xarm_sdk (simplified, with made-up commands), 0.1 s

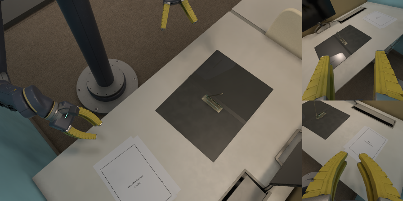R 630 -273 944, 59 43 -69, 58 -81 -1, 31. L 482 265 987, 75 -33 -57, -46 -88 -9, 110. Camera 927 -243 1718, -31 25 -92, 62 78 0
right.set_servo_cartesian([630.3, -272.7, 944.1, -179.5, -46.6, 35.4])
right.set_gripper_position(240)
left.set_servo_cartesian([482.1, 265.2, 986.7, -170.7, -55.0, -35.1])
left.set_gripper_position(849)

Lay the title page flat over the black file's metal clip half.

right.set_servo_cartesian([654.4, -271.3, 921.1, -178.8, -43.7, 26.4])
right.set_gripper_position(210)
left.set_servo_cartesian([482.1, 265.3, 986.7, -170.8, -55.0, -35.1])
